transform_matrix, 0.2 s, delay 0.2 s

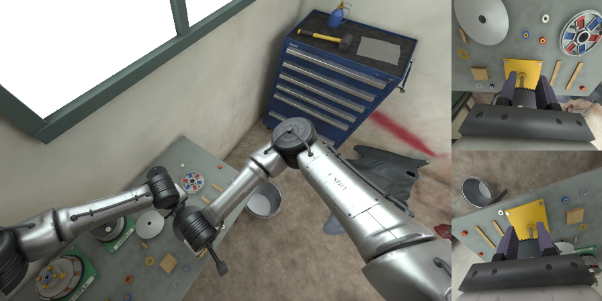R 319 2 137, -2 -1 -100, -38 92 0, 36. L 461 60 140, 2 1 -100, 39 -92 0, 36. Base. Head -24 59. Camera 222 -28 825, 47 -21 -85, -41 -91 0
right matrix: -0.924 -0.383 -0.019 0.319 -0.383 0.924 -0.007 0.002 0.020 0.001 -1.000 0.137; gripper: 0.036
left matrix: 0.920 0.392 0.018 0.461 0.392 -0.920 0.007 0.060 0.019 0.000 -1.000 0.140; gripper: 0.036
base: 0.000 0.000 0.000
head: -0.419 1.025

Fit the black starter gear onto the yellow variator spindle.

right matrix: -0.924 -0.383 0.016 0.325 -0.383 0.924 0.006 0.004 -0.017 0.000 -1.000 0.115; gripper: 0.035
left matrix: 0.923 0.384 0.018 0.456 0.384 -0.923 0.007 0.057 0.019 0.000 -1.000 0.115
